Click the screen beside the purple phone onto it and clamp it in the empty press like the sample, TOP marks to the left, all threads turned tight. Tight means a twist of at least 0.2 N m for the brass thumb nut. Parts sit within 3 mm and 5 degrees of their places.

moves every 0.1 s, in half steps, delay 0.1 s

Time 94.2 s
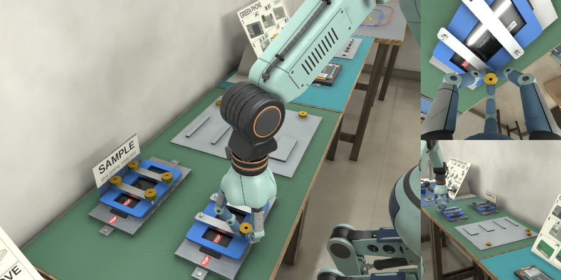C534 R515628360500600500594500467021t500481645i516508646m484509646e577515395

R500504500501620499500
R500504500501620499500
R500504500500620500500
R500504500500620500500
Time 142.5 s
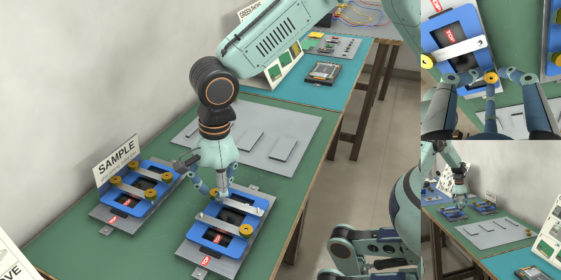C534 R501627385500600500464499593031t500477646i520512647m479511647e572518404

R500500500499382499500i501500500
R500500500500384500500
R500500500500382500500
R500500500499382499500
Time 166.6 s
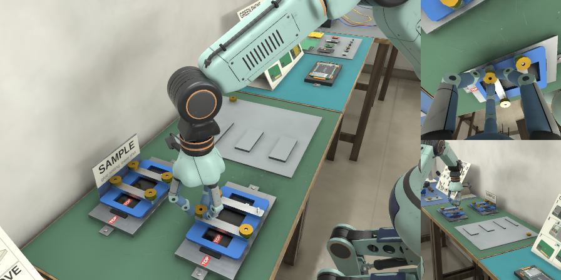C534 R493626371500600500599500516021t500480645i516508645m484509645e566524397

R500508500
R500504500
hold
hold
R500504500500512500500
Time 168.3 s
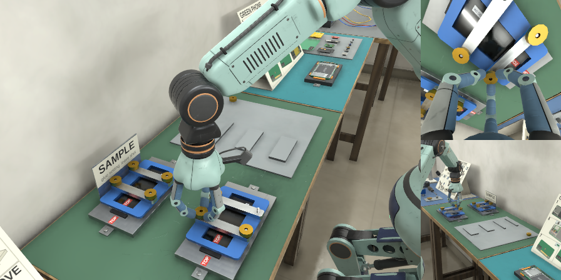C534 R493627371500600500452500412021t500481645i515509645m484510645e566525397

R501504501500620500500
R503504500500618500500
R503504500500620500500
R501504501500620500500
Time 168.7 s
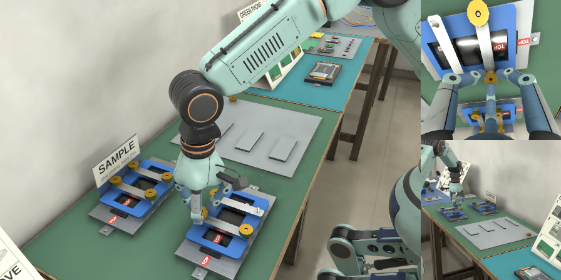C534 R493627371500600500404499471021t500481645i515510645m484510645e566524397

R501502501500620500500
R503502500501620499500
R503504500501620499500
R503504500500620500500
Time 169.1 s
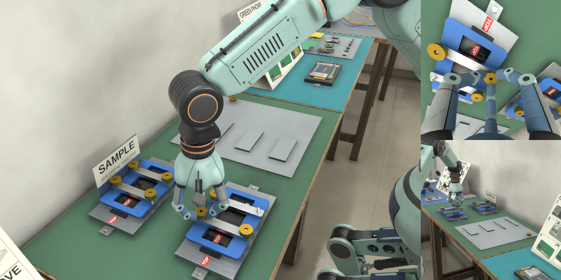C534 R493627371500600500424500565021t500481645i516510645m484510645e566525397

R503502500500620500500
R503502500500620500500
R501504499500618500500
R501502499500620500500
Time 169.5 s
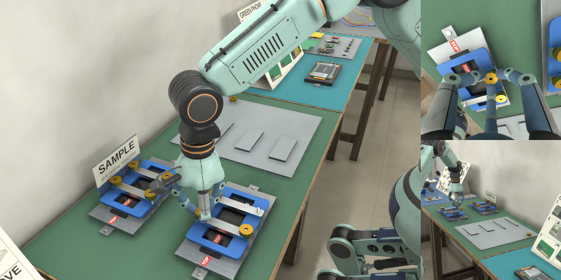C534 R493627371500600500492500600021t500481645i516509645m485510645e566525397

R501502499500620500500
R501502499500620500500
R501502499500612500500
R501502499501570499500
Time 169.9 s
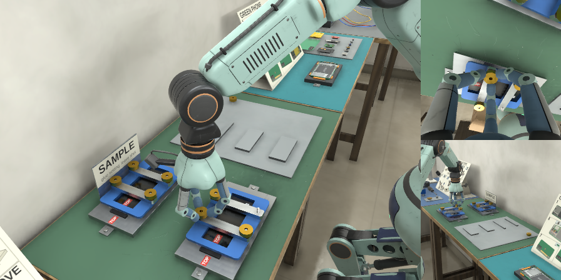C534 R493627371500600500572500569021t500481645i516509645m485509645e566525397

Ri485493492m512491493
R500502500500504500500
hold
Rt500507497i489495495m509494495
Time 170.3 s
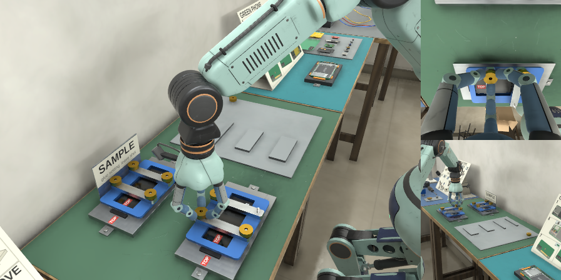C534 R493627371500600500585500553021t500481645i516509645m485509645e566525397

R501500499500490500500t500503499i496498499m503498499
R501496499500472500500t500499500i501500500m499501500
R500496500500436500500t500499500i501501500
R500498500500400500500
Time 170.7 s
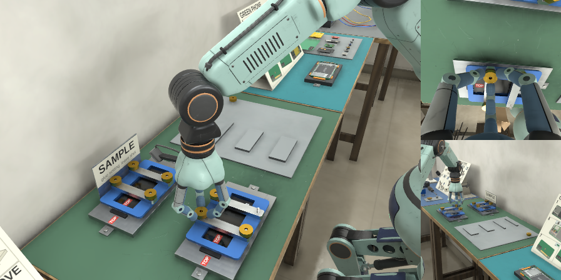C534 R494627371500600500575500566024t500479645i517510646m483509645e566524397

R500500500500384500500
R500500500500380500500
R500500500499382499500i500498499
R500500500499384499500
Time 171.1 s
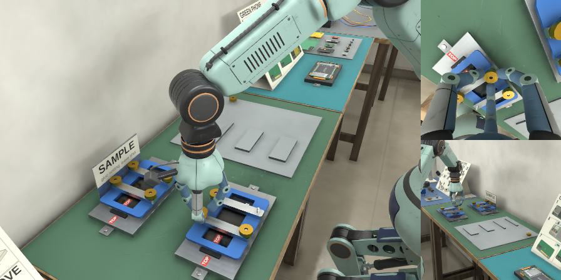C534 R494627371500600500500500600025t500479645i518512646m483510645e566524397

R500500500500382500500t500501500i499497499
R500500500500380500500
R500500500500380500500
R500500500499382499500
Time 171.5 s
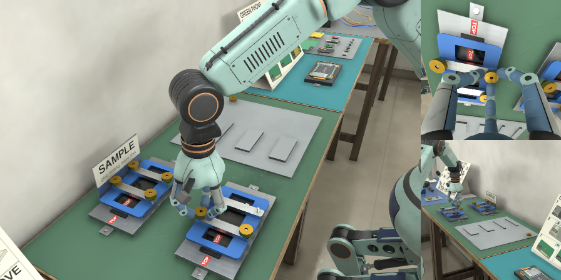C534 R493627371500600500422500563025t500480645i519510646m483510645e566524397

R500500500499382499500i498498499
R500500500500382500500
R501500499500382500500i497498499
R501500499500380500500
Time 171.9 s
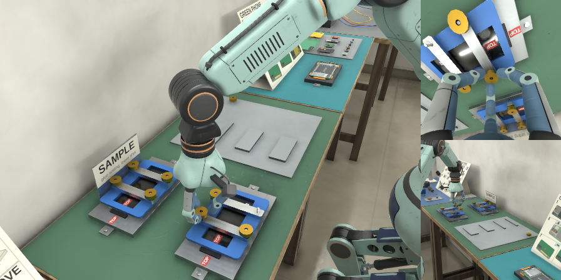C534 R493627371500600500402500479025t500480645i518510645m482510645e566524397

R500500500500382500500
R500500500499382499500i498498499m503500499
R500500500499382499500m503500499
R500500500500382500500m504500499
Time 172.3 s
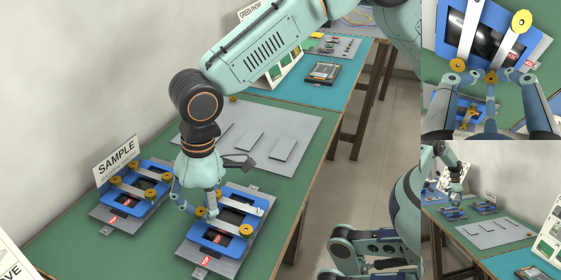C534 R493627371500600499455500411025t500480645i517509645m481510645e566524397

R500500500500382500500m504500499
R500500500500380500500i499498500
R500500500500380500500m504500499
R501500499500382500500t500501499m504500499
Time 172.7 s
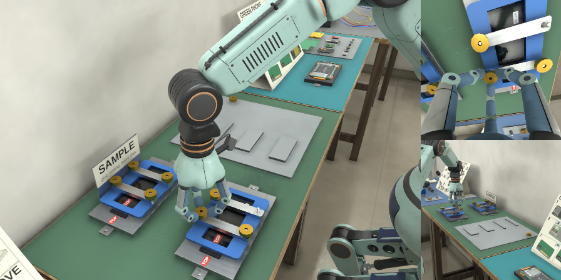C534 R493627371500600500551500414024t500479645i517509645m482510645e566524397

R500502500500382500500
R500502500500384500500i499499500
R500500500500382500500
R500500500500388500500i499500499
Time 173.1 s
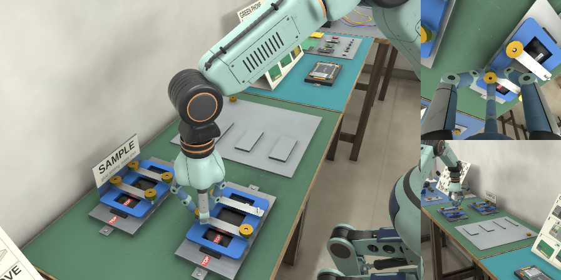C534 R493627371500600500596500473024t500479645i517509646m483510645e566525397

R500500500500430500500
R500500500500476500500
R500500500500496500500t500502499m503499499
hold
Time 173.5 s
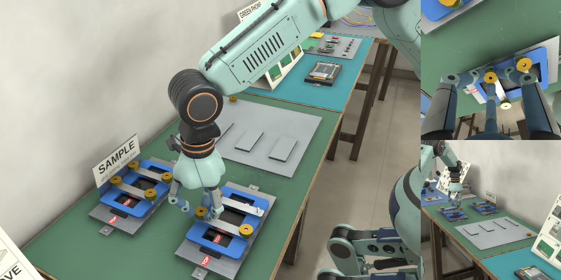C534 R493627371500600500599500516024t500479645i518510645m483510645e566524397

Rt500499501i499500500m501499500
R501502501t500503500i494497498m506496498
R500502500500502500500t500508497i488494494m512493494
R500502500500504500500t500507497i491495496m509495496
R500502500500504500500m508496496
R500502500500510500500
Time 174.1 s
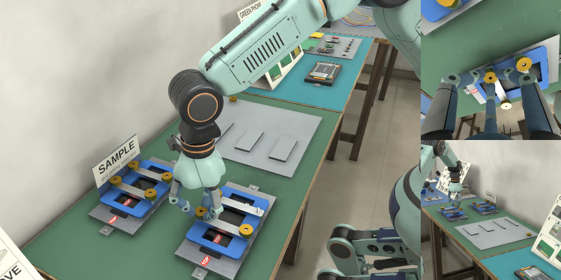C534 R493627371500600500599500514022t500480645i516509645m484509645e566524397

R500502500500524500500t500507497i491495496m510495495
R500502500500560500500t500508497i489494495m511494495
R500502500500598500500t500509496i487494494m512493494
R500502500500614500500
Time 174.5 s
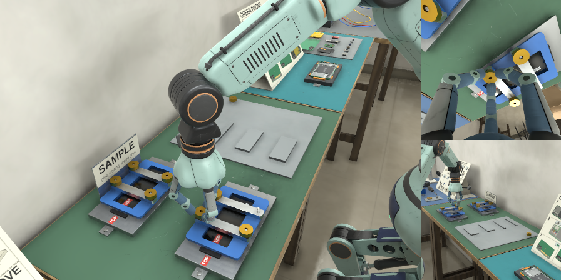C534 R493627371500600500598500481021t500480645i517508645m485510645e566524397

R500502500500618500500
R501502501500618500500m511492494
R501502501500620500500
R501502501500618500500
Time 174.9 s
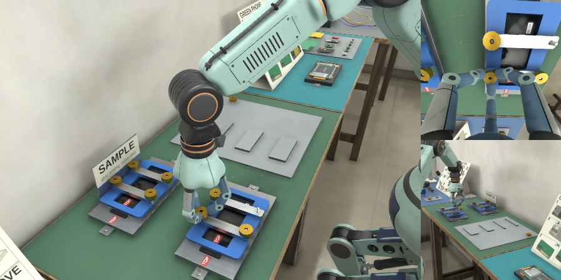C534 R493627371500600500538500407021t500480645i516508645m485509645e566524397

R501502501501618499500
R501502501501618499500
R501502501500620500500
R501502501500618500500
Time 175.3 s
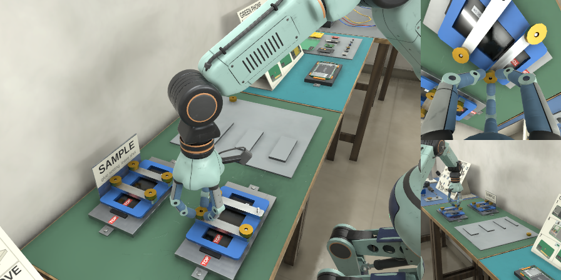C534 R493627371500600500452500412021t500481645i516508645m484509645e566524397

R503502500500618500500
R503502500500618500500
R503500500500620500500
R503502500500618500500
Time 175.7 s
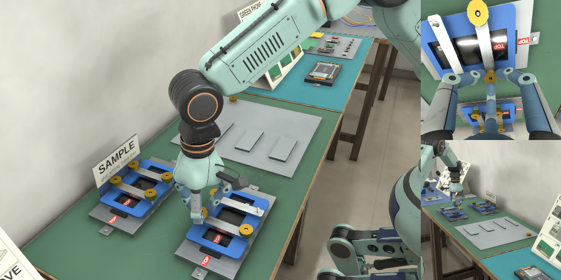C534 R493627371499600500402499483021t500481645i516508645m485510645e566524397

R503502500500618500500
R503502500500620500500
R503502500500618500500
R503502500500618500500
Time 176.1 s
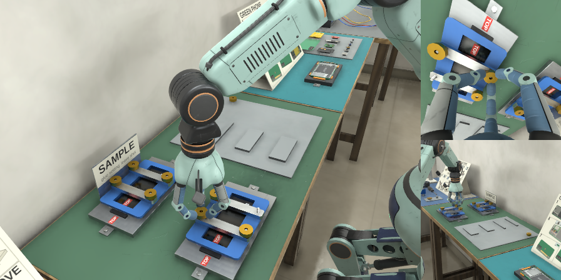C534 R493627371499600500417499556021t500481645i516509645m485510645e566524397

R501500499500620500500
R501500499500618500500
R501502499500618500500
R501502499500618500500
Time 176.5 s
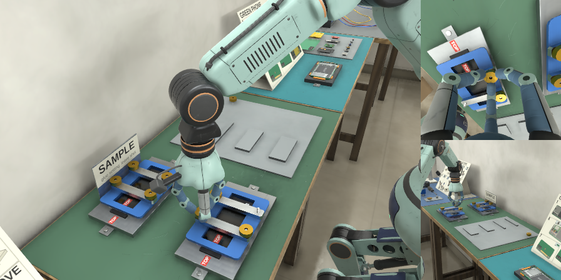C534 R493627371500600500503500600021t500481645i517508645m485510645e566524397

R501502499500618500500
R501500499500618500500i486495494m511491494
R500500500500610500500
R500502500500568500500
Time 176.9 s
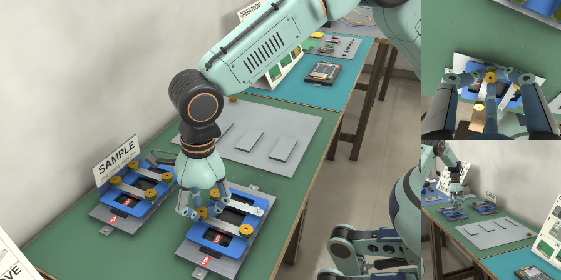C534 R493627371500600500578500562021t500481645i516508645m485509645e566524397

R500502500500524500500
hold
hold
R500502500500488500500t500505498i493498497m506496497
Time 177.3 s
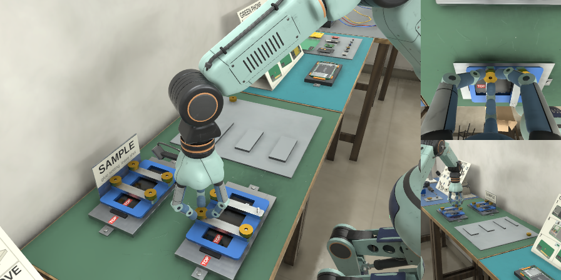C534 R493627371500600500584500554021t500480645i516508645m485509645e566524397

R500502500500472500500t500499500i499500500m501500500
R500502500500436500500t500499500i501500500m499501500
R501500499500402500500
R501500499500386500500
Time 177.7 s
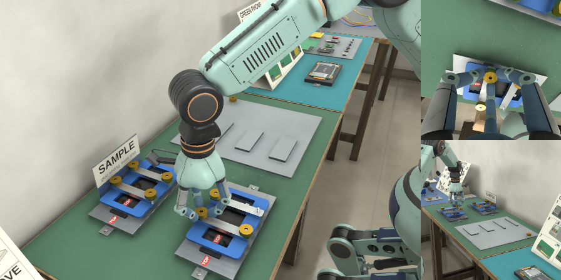C534 R494627371500600500560500580024t500478645i517510645m483509645e566524397

R499500499500382500500
R499500499499382499500
R500500500499384499500
R500500500500382500500t500501500
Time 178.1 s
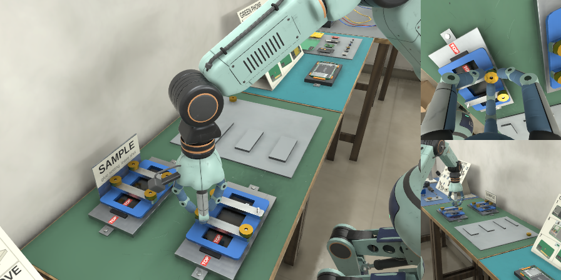C534 R494627371500600500478500598025t500479645i518511646m483510645e566524397

R500500500500380500500i498497499m501500500
R500500500499382499500
R500500500499380499500
R500500500500382500500i498497498m502499499
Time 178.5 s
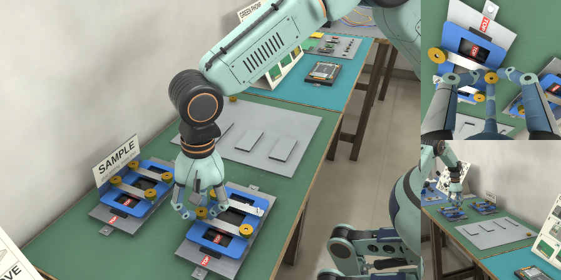C534 R493627371500600500406500534025t500480645i518510646m483510646e566524397

R500500500500380500500i497497498
R500500500500382500500m503499499
R500500500499382499500
R501500499499382499500m504500499
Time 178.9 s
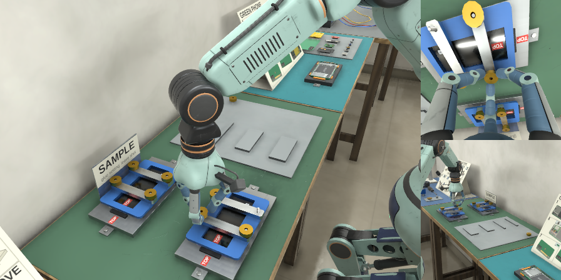C534 R493627371500600500410500457024t500480645i518509645m482509645e566524397

R501500499500382500500i498497499
R501500499500382500500i498497499
R500500500500382500500m505500498
R501500501500382500500
